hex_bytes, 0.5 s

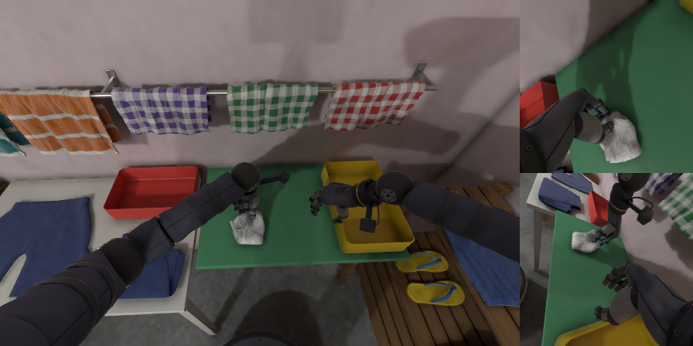R 190 601 342, 0 100 0, -85 0 53, 44, tips 15 18 124, 21 76 126, 4 77 125, -13 77 121, -27 79 109. L -24 665 383, 7 92 -38, 17 -38 -91, 3, tips 17 -41 123, 21 -59 125, 4 -58 125, -13 -53 121, -28 -54 109. Base. Head 0 50. Camera 1534, 0 77 64, 100 0 0

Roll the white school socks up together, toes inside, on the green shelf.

8008008008008008008B280080080080080080080080080080080080080080080078A8F987A7427F87FBFFF800800800800800800800800800800800800800800800800800800800800
